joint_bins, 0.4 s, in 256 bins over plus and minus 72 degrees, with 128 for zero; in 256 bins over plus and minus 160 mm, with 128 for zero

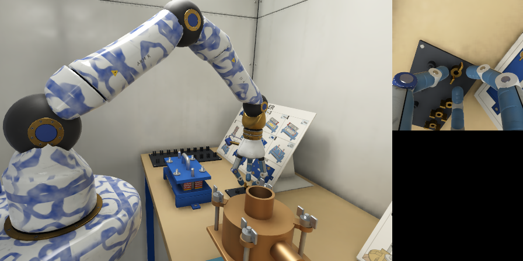R joints 1 48 0 86 0 47 18, 594 -9 889, 0 0 -100, 94 -33 0, 30, tips 0 -23 146, 20 11 147, -20 12 146. Torso joints 575. Base. Camera 53 -462 1232, 56 79 -25, 82 -57 2

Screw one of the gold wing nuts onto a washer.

128 131 128 128 128 125 128 55 128 128 128 128 128 128 128 128 128 128 128 128 128
